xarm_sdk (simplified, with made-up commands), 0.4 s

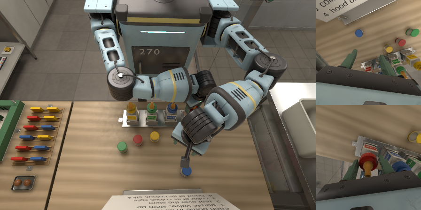R 301 159 145, 0 0 -100, 49 -87 0, 58. L 520 78 256, 0 1 -100, -57 -82 -1, 64. Base. Camera 678 -50 863, -48 5 -88, 2 100 4
right.set_servo_cartesian([300.8, 159.2, 145.0, -180.0, -0.1, 29.3])
right.set_gripper_position(447)
left.set_servo_cartesian([520.0, 78.5, 256.3, -179.2, 0.2, -34.6])
left.set_gripper_position(497)
base.move(0.0, 0.0, 0.0)

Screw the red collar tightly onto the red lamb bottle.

right.set_servo_cartesian([300.9, 159.3, 145.0, -180.0, -0.1, 29.3])
right.set_gripper_position(300)
